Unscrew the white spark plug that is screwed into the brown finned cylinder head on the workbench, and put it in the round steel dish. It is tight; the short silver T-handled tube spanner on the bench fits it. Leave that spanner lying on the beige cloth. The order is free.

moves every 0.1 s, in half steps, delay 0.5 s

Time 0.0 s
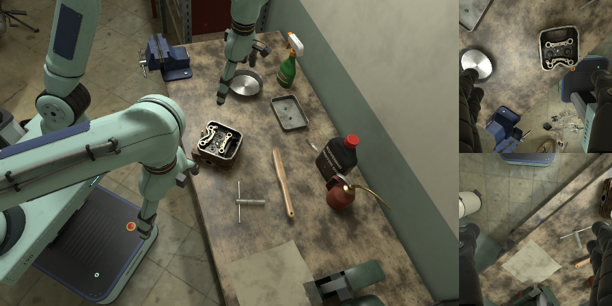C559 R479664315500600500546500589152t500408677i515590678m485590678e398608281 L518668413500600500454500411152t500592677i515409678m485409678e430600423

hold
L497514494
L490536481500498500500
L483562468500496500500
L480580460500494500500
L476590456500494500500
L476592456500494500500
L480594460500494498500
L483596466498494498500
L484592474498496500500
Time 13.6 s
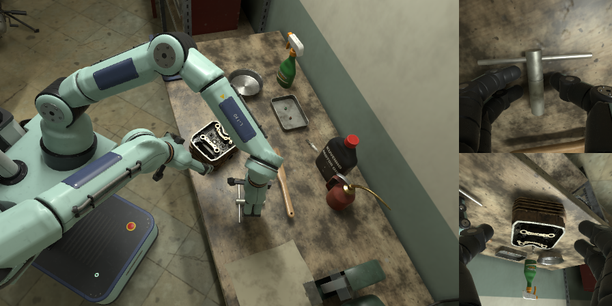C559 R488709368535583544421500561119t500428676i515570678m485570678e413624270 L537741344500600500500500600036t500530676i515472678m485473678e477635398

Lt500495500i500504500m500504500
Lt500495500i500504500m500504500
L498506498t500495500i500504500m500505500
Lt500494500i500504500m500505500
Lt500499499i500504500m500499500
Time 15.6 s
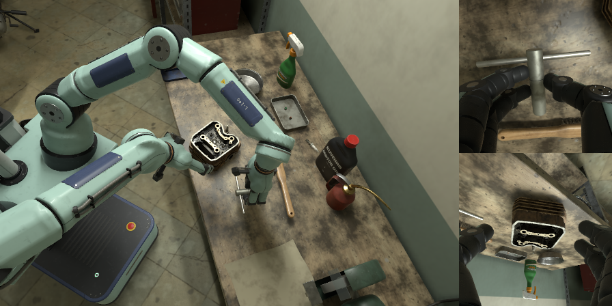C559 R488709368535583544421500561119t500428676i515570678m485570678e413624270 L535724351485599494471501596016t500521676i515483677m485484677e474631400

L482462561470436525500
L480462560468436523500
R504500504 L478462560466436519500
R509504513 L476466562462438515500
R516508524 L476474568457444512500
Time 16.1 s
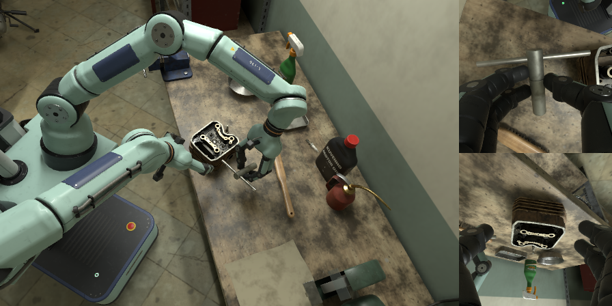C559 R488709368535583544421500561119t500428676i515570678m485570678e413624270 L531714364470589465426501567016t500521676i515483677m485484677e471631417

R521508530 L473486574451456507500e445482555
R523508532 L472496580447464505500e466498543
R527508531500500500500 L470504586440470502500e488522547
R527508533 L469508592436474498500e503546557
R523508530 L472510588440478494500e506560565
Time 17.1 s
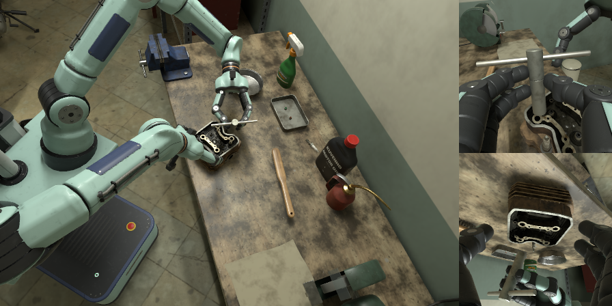C559 R497713380534583544421500561119t500428676i515570678m485570678e421631281 L519704404514515402401500486015t500521676i515483677m485484677e450628453

R498500500
hold
hold
L500502500502502498500
L502504500502504496500
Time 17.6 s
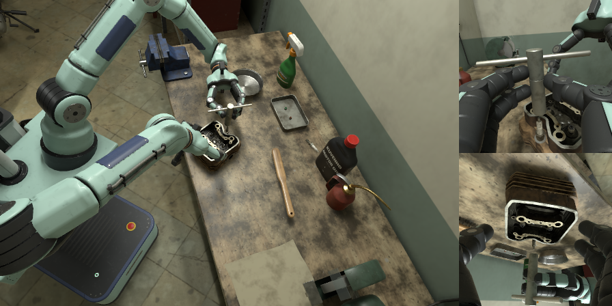C559 R499713382534583544421500561119t500428676i515570678m485570678e422632283 L517704409519500402402500481015t500521676i515483677m485484677e449636461

L504516500
L504530502498502500500
L504538502493502505500
L504536504491500509500
L504530504491500511500
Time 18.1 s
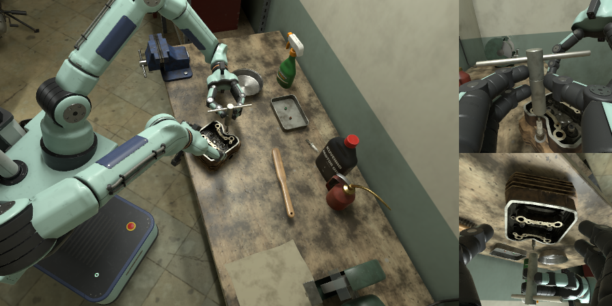C559 R498713382534583544421500561119t500428676i515570678m485570678e422632283 L517705409517500401401502483015t500521676i515483677m485484677e450637461

L504526504491500509500
L504520504
L502512502
L500506500
L500504498
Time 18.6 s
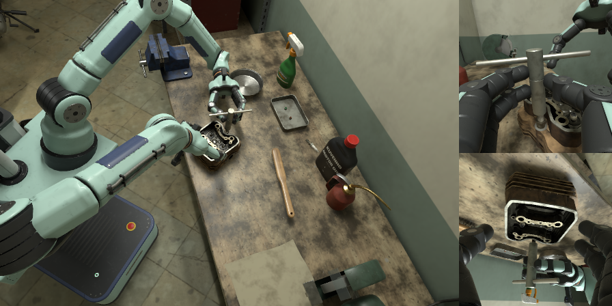C559 R498713382534583544421500561119t500428676i515570678m485570678e422632283 L518714410516496401401495484015t500521676i515483677m485484677e454647464

L498502498
L496502498
L496502496504500498500t500474489i500520491m500521491
L495500493507500495500
L495498493507500493500
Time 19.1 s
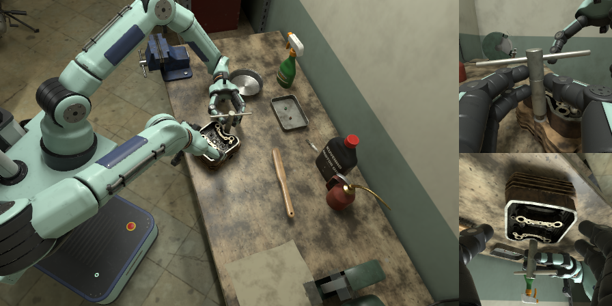C559 R498713382534583544421500561119t500428676i515570678m485570678e422632283 L518717410516494401401493484015t500521676i515483677m485484677e455651465

L494498495507500493500
L496500498507500493500
L498500498507500493500
L498500498507500495500
hold
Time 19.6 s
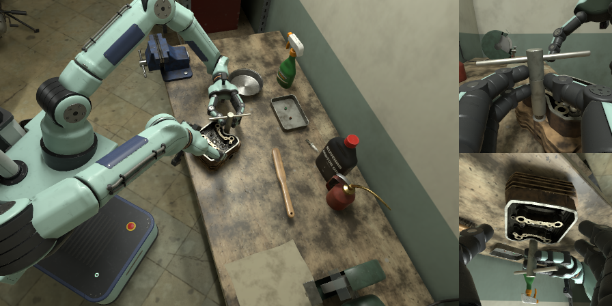C559 R498713382534583544421500561119t500428676i515570678m485570678e422632283 L517717409516497401401497484015t500521676i515483677m485484677e454649465

L500500500500500500500
hold
hold
L500504500t500482492i500514494m500515494
L500510500t500495498i500504498m500504498
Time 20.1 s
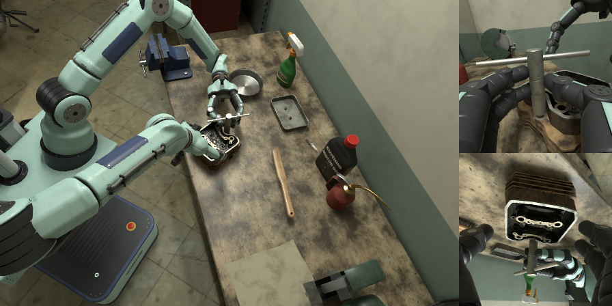C559 R498713382534583544421500561119t500428676i515570678m485570678e422632283 L517718409516501401401503484015t500521676i515483677m485484677e454646464

L500510500t500501500i500499500m500499500
L498506500
L498502502i500499500m500499500
L498500504t500500499
R494502499496496504500 L499498516t500503500i500497500m500497500
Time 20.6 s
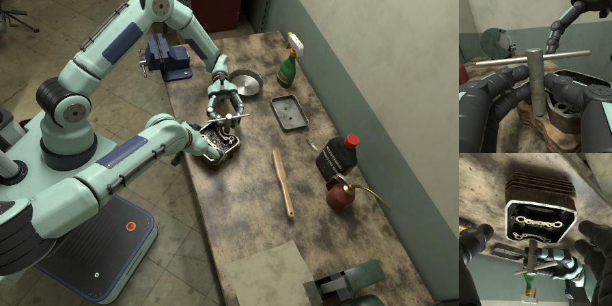C559 R498713382534583544421500561119t500428676i515570678m485570678e422632283 L517719409516501401401503484017t500523676i515483677m485483677e454647464

R484506501491490507500 L495496528t500508500i500491500m500490500
R476508504487484509500 L492490539506502501500t500511500i500488500m500487500
R472510503483482510500 L492482543512504503500t500511500i500487500m500486500
R468510501481482510500 L495468534529506507500t500511500i500488500m500488500
R470510501481482510500 L498456518545508508500t500511500i500488500m500488500
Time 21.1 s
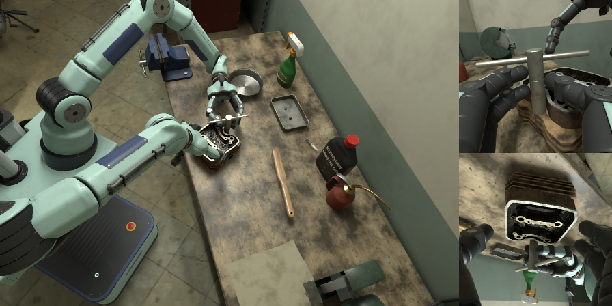C559 R498713382533584544420500560119t500428676i515570678m485570678e422632284 L517720410516501401401503484021t500524676i515481677m485481678e454648465

R472508501483484508500 L500444498560510508500
R478508502487486507500 L503444488566512508500t500503500
R484506501489490505500 L503450484570514507500
R490504501494494503500 L504460480572514505500
R494500501496498502500 L504470474572516503500
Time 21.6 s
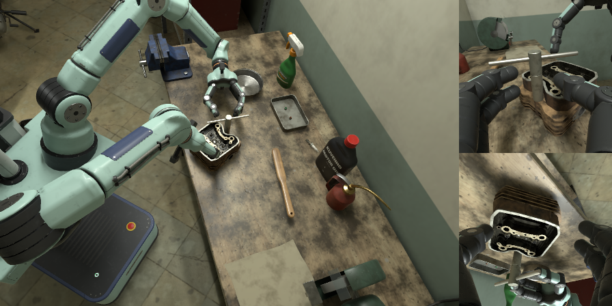C559 R489716383518592534411500545119t500428676i515570678m485570678e424634289 L515713420511527404401501489059t500542676i515461678m485461678e450637461

L505478470572518499500
R500500500500500500500 L505484470573518497500
L505488468569518494500
L505490470563516494500
L503492472555514493500
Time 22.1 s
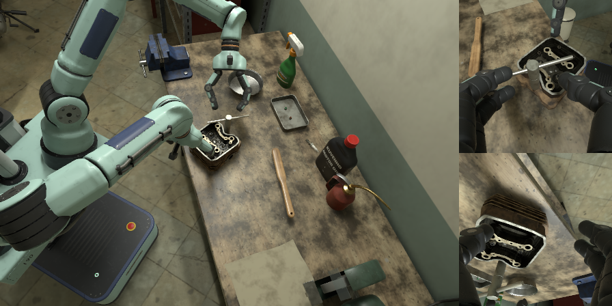C559 R486718383512595528408500539119t500428676i515570678m485570678e425634294 L516704415498579439400500503063t500544676i515458677m485458678e440612439

L502496480541510494500
L501498486526506496500
L501500494514504497500
hold
L498500500
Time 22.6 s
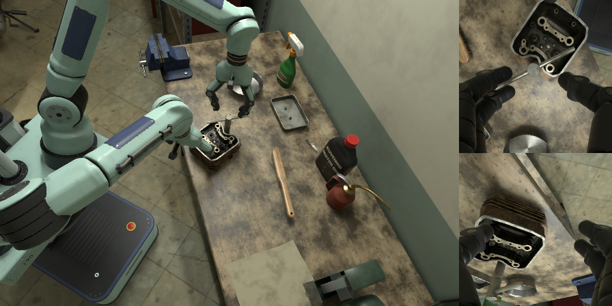C559 R486718383512595528408500539119t500428676i515570678m485570678e425634294 L517701409499600491401500517063t500544676i515458677m485458678e435603427

hold
hold
Ri500485501
Ri500480501
Ri500480501
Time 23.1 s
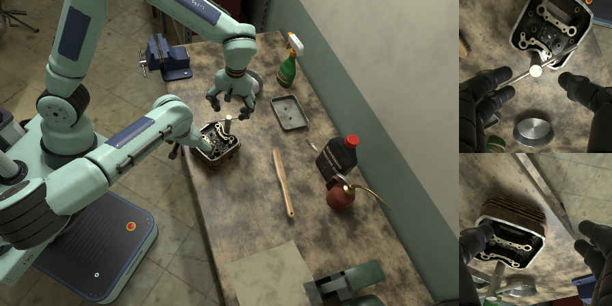C559 R486718383512595529408500539119t500428676i515570678m485570678e425634294 L517701409500600500402500519063t500544676i515458677m485458678e435602425

Ri500482500
Ri500484500
Ri500485500
Ri500486500
Ri500486499
Ri500486499
Ri500486499
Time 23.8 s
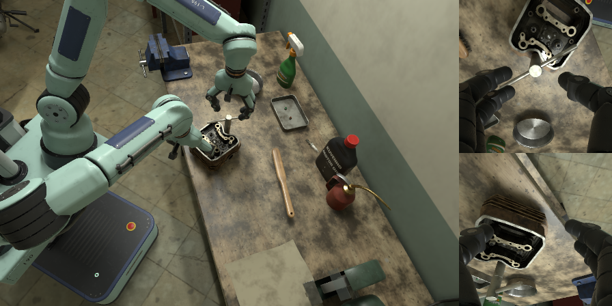C559 R486718383512595529408500539107t500428676i515546679m485570678e425634294 L517701409500600500402500519063t500544676i515458677m485458678e435602425

Ri500487498
Ri500486497
Ri500488497
Lm500480500
Li500499501m500483501
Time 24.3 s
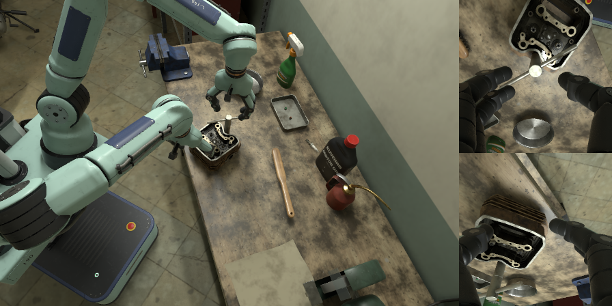C559 R486718383512595529408500539095t500428676i515522678m485570678e425634294 L517701409500600500402500519063t500544676i515458677m485458678e435602425

Lm500483500
Lm500489500
Lm500491500
Lm500492501
Lm500494501
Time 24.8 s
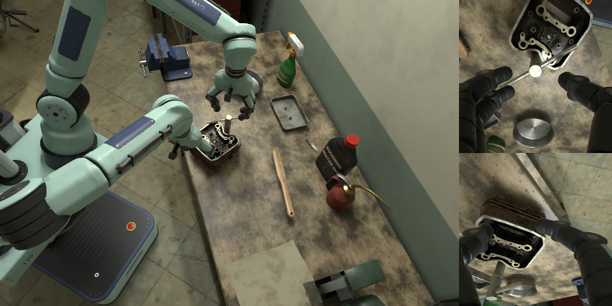C559 R486718383512595529408500539088t500428676i515507675m485570678e425634294 L517701409500600500402500519070t500544676i515458678m485445678e435602425

Lm500494501
Lm500493500
Lm500493500
Lm500493500
Lm500493500
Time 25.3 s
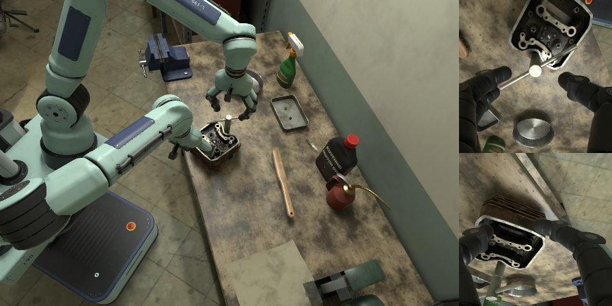C559 R486718383512595529408500539088t500428676i515507675m485570678e425634294 L517701409500600500402500519077t500544676i515457678m485432679e435602425

Lm500493499
R500502500 L500502500m500493499
R502516504 L500520500m500493499
R503532508 L500538500m500493499
R505540513 L500548500m500493498
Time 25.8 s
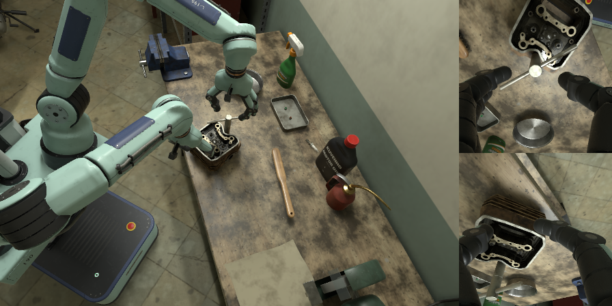C559 R486718383512595529408500539088t500428676i515507675m485570678e425634294 L517701409500600500402500519084t500544676i515457678m485418679e435602425

R507540513 L500546498
R503530508 L498536498
R501522506500502500500 L498526498500498500500e511508507
R501512508500510500500 L498514500500488500500
R503506508500518500500 L498504502500478500500
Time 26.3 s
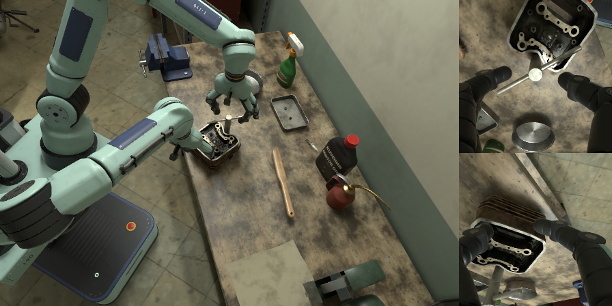C559 R487724385512595528408500539088t500428676i515506675m485570678e426637295 L517709409500600500402500519089t500544676i515457678m485408677e437603425

R503506508500520502500 L500500502500474500500
R503504508502520502500 L500500500500472500500
R502504504502516502500 L498500498500470500500
R498504500500510502500 L498498498500468500500
R498506498500512502500 L498498498500472500500
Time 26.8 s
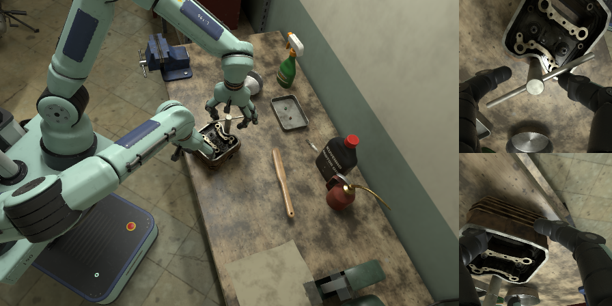C559 R488728387516595527412501547088t500427676i515506675m485570678e427638299 L517714409500600500400500509090t500544676i515457678m485406677e439605425

R498506498502518502500 L498500500500476500500
R496506498502524502500 L498502500500476500500
R496508496502526504500i500499500 L498502498500476500500
R497510494502526504500e498498504 L498504500500476500500
R499510492502528502500i500498501 L498506504500472500500
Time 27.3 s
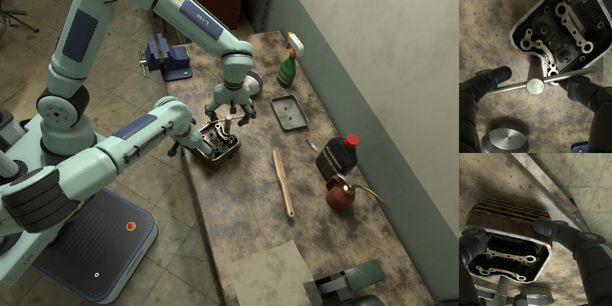C559 R489728389519595525418502557089t500427676i515507675m485570678e426637302 L517714408500600500402500482090t500544676i515457678m485406677e439604425

R499512492504532502500i500498502 L498506502500462502500
R501512492506534503500 L498506502500452502500
L496508502500442502500t500498500
Ri500503502 L495510506500426502500
R505514486509522491500i500506502 L495514508498422504500
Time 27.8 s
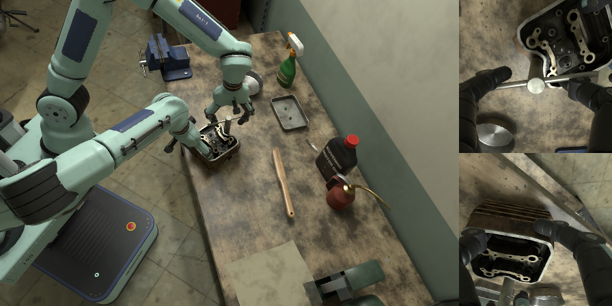C559 R488728389521596521422503563090t500426676i515506674m485570678e425636305 L516714408501600500404501471091t500545676i515458678m485406677e439604424

R506514482i500508503 L497514510497424506500
Ri500509504 L497514508498426504500
Ri500509505 L497514506498430504500
Ri500506505 L498512504498440504500
R506516480
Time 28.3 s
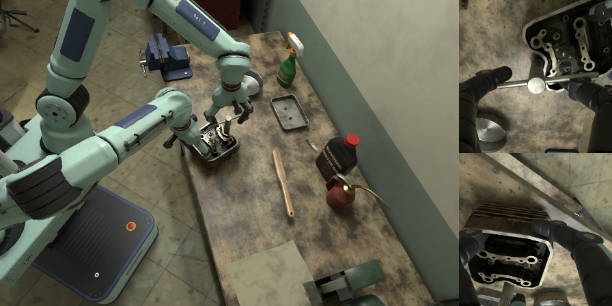C559 R487728391517597519427500568092t500423675i515504674m485570678e426637308 L516713407502600501410502457091t500545676i515458678m485406677e438603424

hold
hold
hold
L502512504498440502500
R510516483507520489500 L502512504498426502500
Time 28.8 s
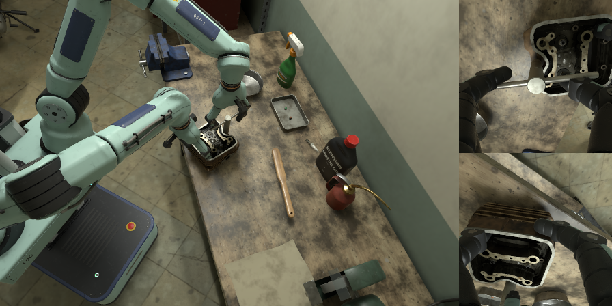C559 R487728391517597519427500569090t500426676i515507674m485570678e426637307 L515713407501600500419501442091t500545676i515458678m485406677e438603424

L502512504500420504500
L502510504500418504500
R510516481 L502510502500418502500
R510516481509518491500 L502508502498418502500
L504508502498420502500
R510516483509516493500 L504508502500422502500
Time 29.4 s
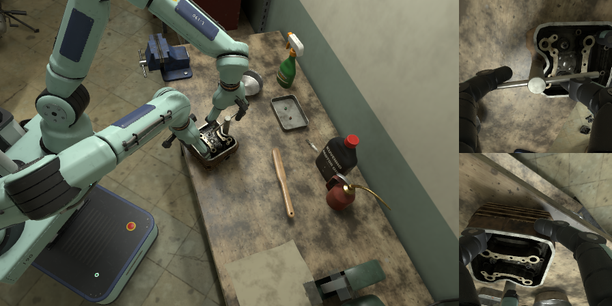C559 R487728391518597519428500569090t500427676i515507675m485570678e426637307 L515713407501600500430501428091t500546676i515458678m485406677e437603423

R510514483509514495500i500498500 L504506500500420502500
R507512485509512495500i500497500 L504504500500420502500
R507510489508508497500i500495499 L506504501500422502500
R507508493510506497500i500495500 L508502501500426502500
R507506495508506499500 L508502501500430502500
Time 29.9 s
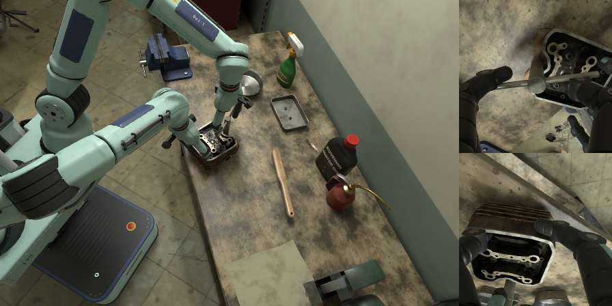C559 R487728390519596519426501568089t500427676i515508675m485570678e425636307 L514714407501600500460501408091t500546676i515458678m485406677e437603422

R504502498508506499500i500498502 L508500503498434502500
R502504500506506501500 L508500503498438500500
R500504502504508500500 L506500501500444500500
Ri500503499 L506500501500460500500
Ri500505499 L504500502
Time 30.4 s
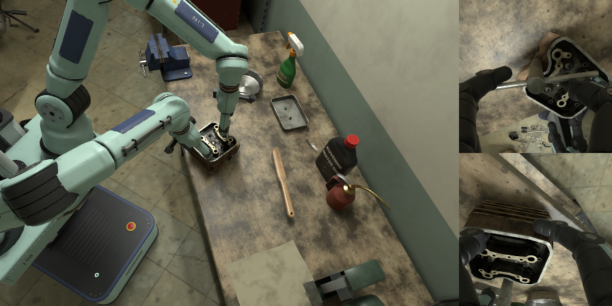C559 R488728388518596522419502559091t500424675i515505675m485570678e426637303 L514714406500600500497500400090t500544676i515457678m485406677e437602421

Ri500508499
R498504496i500507499 L502500500
Ri500504500
Rt500499500i500510500m500501502
R498504498t500499500i500515503 L502500502
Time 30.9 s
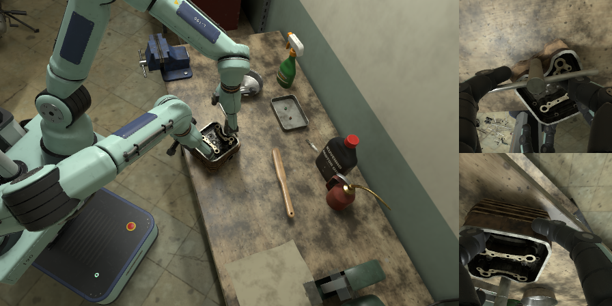C559 R488728389518595524418501558090t500425676i515505675m485570678e426637302 L515714406500600500533500406090t500544676i515457678m485406677e438602420

Ri500519506m500502502
Ri500519505m500504501
Ri500520504m500506500
Ri500520503m500507500
Ri500520502m500507500
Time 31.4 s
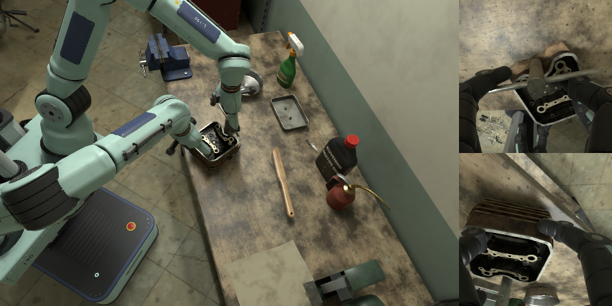C559 R488728389519595524419501559095t500426676i515516675m485572679e426636302 L515714406500600500535500406090t500544676i515457678m485406677e438602420

Ri500521500m500507499
Ri500521499m500507498
Ri500521498m500508498
Ri500516498
Rt500501500i500512499
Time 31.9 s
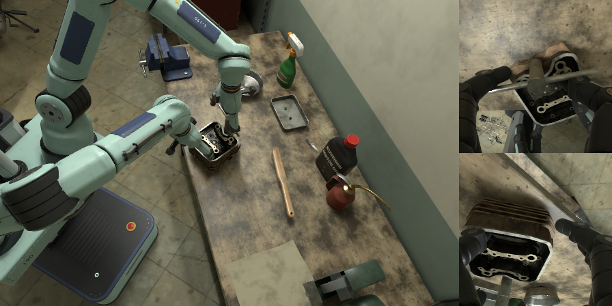C559 R488728389519595524419501559112t500426676i515542681m485579680e426636302 L515714406500600500535500406090t500544676i515457678m485406677e438602420

Ri500509499
Ri500507499
Ri500507499
R498500498t500491501m500492500 L500498502t500518500i500485500m500534502
R496482500t500484501i500506499m500495500 L496498504500502500500t500525500i500481500m500532502
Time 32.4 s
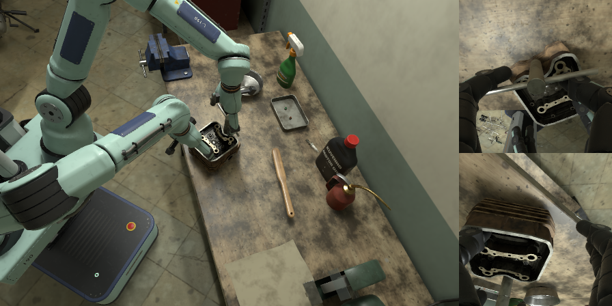C559 R488728389519595524420501559134t500425676i515573679m485591678e426636303 L515714406500600500535500406090t500544676i515457678m485406677e438602420

R494466501t500483501i500508500m500501500 L493498505500504500500t500530498i500481499m500522499
R496458502504502500500t500485498i500507500m500506500 L495498508500506500500t500525497i500485499m500501498
R504462496506506497500t500490497i500504500 L499498508500506500500t500513499i500488500m500492500
R521476486513512489500t500494498m500501500 L501496508500506500500t500504501i500488500m500489500
R534488479520516484500t500500499 L501496508500508500500t500498502
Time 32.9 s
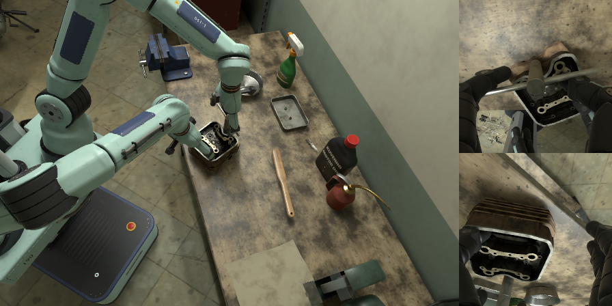C559 R488726389519595524420501559143t500418677i515583678m485585678e425635303 L515714406500600500535500406096t500557677i515446679m485431679e437602421

R538494477522518480500t500503501 L501496508500508500500
R536500483520516482500t500503501 L501498508500508500500
R526514496513510489500 L501498510500508500500
R522528506507504495500t500501500e514520499 L501498510500506500500
R519534514 L503498508500506500500
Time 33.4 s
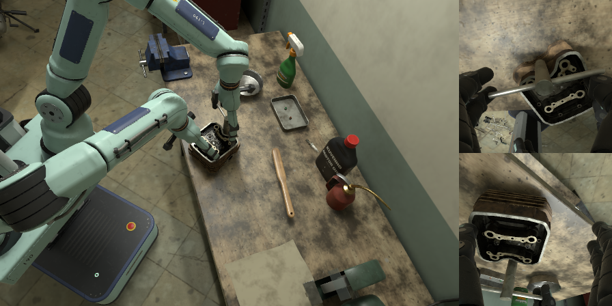C559 R491719387527591531424500565152t500405676i515590678m485590678e423631297 L514713408500600500529500404130t500579676i515426678m485426678e436602421

R517534514 L503496508502506500500
R511526513 L501496508502506500500
R507520509 L499498508500506500500
R506514505 L499500506
R504510502 L500500502500502500500
